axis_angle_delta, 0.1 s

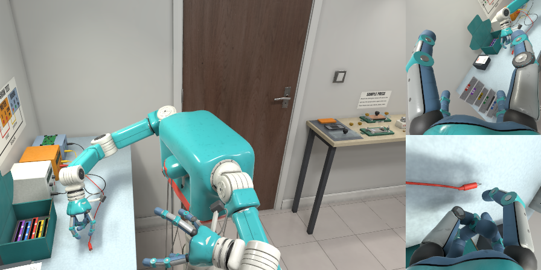R 498 29 60, 0 50 -87, 69 63 36, 0, tips 0 19 94, 27 0 123, 0 27 123, 20 0 70. L 341 473 395, 58 -80 -15, -79 -60 13, 126, tips 0 73 123, 73 0 123, 0 -73 123, -73 0 123. Base. Camera 513 950 914, -41 -78 -46, -89 45 4

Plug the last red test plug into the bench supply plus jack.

right position: -0.2 0.0 -0.9; rotation: -0.36 -0.93 0.00 0.5; gripper: 0.0; thumb: 0.0 0.5 -0.9; index: 0.1 0.0 -0.1; middle: 0.0 0.0 0.0; ring: -0.2 0.0 0.9
left position: 0.0 0.0 0.0
base: 0.0 0.0 0.0
